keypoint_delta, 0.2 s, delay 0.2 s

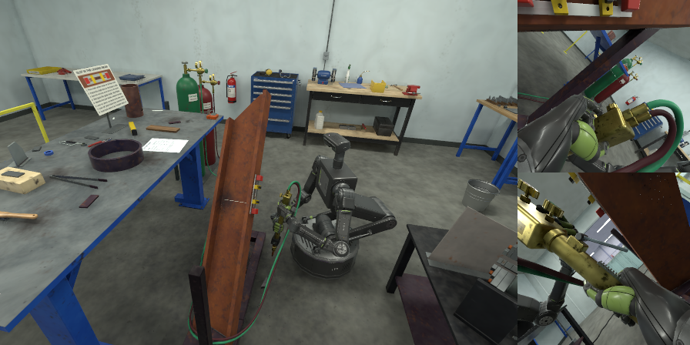R 226 1259 1394, 66 -13 -74, -73 -35 -59, 0, tips 63 58 107, 19 33 81, 5 29 78, -8 25 74, -20 26 74. L 218 1052 1427, 35 -1 94, 94 0 -35, 22, tips 3 -25 122, 17 -78 126, 6 -45 63, -10 -43 56, -22 -42 51. Base. Camera 1703, 2 50 86, 100 -3 0

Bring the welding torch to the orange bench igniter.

R498501500501496501500497501t490520490i499498496m500500496r500500496l503499494 L502497502487499505514498495t514468489i502536488m500500500r500501500l500500500 B519541537
